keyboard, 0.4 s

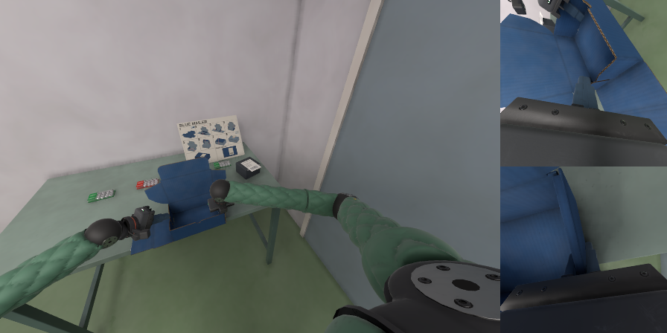R -140 657 544, -13 94 31, 92 0 40, 9. L -350 576 444, 46 53 71, -34 85 -41, 0. Base. Camera 1528, 0 58 81, 100 0 0

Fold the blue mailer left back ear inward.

R> x2 L> a21 f9 s46 i8 q11 l3 z2
